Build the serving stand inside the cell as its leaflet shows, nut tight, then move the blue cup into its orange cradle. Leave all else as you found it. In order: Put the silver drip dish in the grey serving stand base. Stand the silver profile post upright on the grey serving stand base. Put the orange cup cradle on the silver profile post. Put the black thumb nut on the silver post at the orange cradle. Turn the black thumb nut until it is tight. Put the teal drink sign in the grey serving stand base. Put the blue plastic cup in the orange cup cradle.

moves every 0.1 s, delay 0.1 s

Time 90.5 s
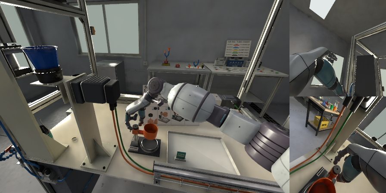C527 R485611382499600500400499496010t501536654i543577655m509555587e591572311 L351458292490526596568573488119t521514652i530370654m506370654e328559187 E510527

Rt506511499i496490498
Rt509511499i493489497
Rt509505500i494493498
Rt509504500
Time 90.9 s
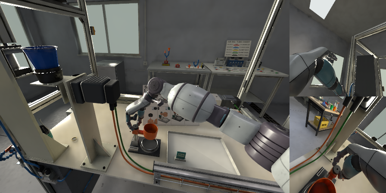C527 R485611382499600500400499496001t503542653i541573654m509555587e591572311 L351458292490526596568573488119t521514652i530370654m506370654e328559187 E510527

Rt511504500i494494498
Rt512504499i493495497
Rt513505499i492495497
Rt514506498i492494497
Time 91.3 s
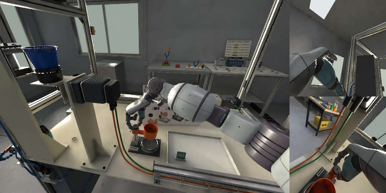C527 R485611382499600500400499496009t508536653i535577655m509555587e591572311 L351458292490526596568573488119t521514652i530370654m506370654e328559187 E510527

Rt514508498i492493497
Rt513509497i493492497
Rt511510497i495491497
Rt504499500i496502500
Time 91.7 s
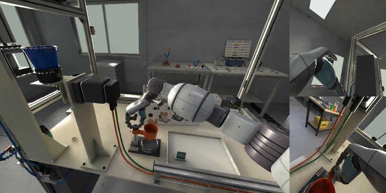C527 R485612382499600500400499496015t519532653i524581654m509555587e591572311 L351458292490526596568573488119t521514652i530370654m506370654e328559187 E510527

Rt502496500i499505500
Rt500496500
Rt495498500i506502500
Rt487502500i513498500
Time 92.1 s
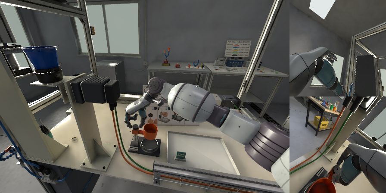C527 R485611382499600500400499496021t520529654i525585654m509555587e591572311 L351458292490526596568573488119t521514652i530370654m506370654e328559187 E510527

Rt481508500i517493500
Rt484510500i515490500
Rt493511499i506490499
Rt503511500i498490499
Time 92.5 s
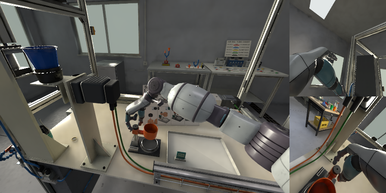C527 R485611382499600500400499496007t500538653i544575654m509555587e591572311 L351458292490526596568573488119t521514652i530370654m506370654e328559187 E510527

Rt509511500i493489498
Rt510506500i494492498
Rt510505500i495493498
Rt510505499i494494497
